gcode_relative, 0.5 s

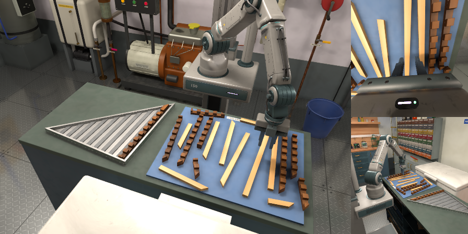R 501 320 82, 0 0 -100, 1 100 0, 30. Base. Camera 1286 243 791, -73 -27 -63, -35 94 0

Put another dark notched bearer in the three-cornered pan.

G91 G1 X-4.4 Y66.9 Z-15.2 A0.4 B-0.2 C1.2 S30.2
